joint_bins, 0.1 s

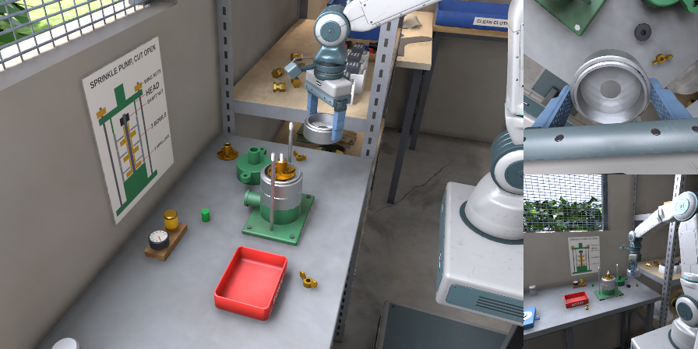R joints 3 8 7 110 -1 62 -43, 476 23 156, 0 0 -100, 74 -68 0, 88. Torso joints 442. Base. Camera 303 912 629, 28 -78 -56, -94 -34 1

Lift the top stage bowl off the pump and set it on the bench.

128 134 128 135 127 115 129 181 128 128 128 128
